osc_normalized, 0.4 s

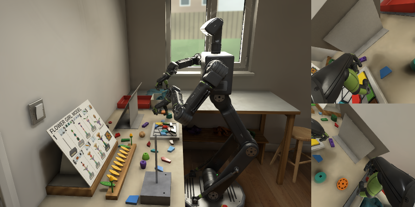R 396 -300 965, 1 0 -100, 95 32 1, 21, tips 16 21 107, 17 72 108, 6 43 74, -10 40 66, -22 39 60. L 388 -36 844, 0 0 -100, -100 7 0, 26, tips 17 -18 107, 17 -74 107, 6 -43 74, -10 -40 66, -21 -39 60. Base. Camera 249 1473 1438, 11 -94 -31, -99 -11 -2

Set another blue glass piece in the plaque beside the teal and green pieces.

[0.000, 0.000, 0.000, 0.000, 0.000, 0.000, 0.55, 0.000, 0.000, 0.000, 0.000, 0.000, 0.000, 0.000, 0.000, 0.000, 0.000, 0.000, 0.000, 0.000, 0.000, 0.000, -0.069, -0.234, -0.227, 0.005, -0.007, 0.068, 0.57, -0.002, -0.008, -0.006, -0.001, 0.002, 0.000, 0.000, -0.006, 0.001, -0.006, 0.000, 0.000, 0.000, 0.000, 0.000, 0.000, 0.000, 0.000]
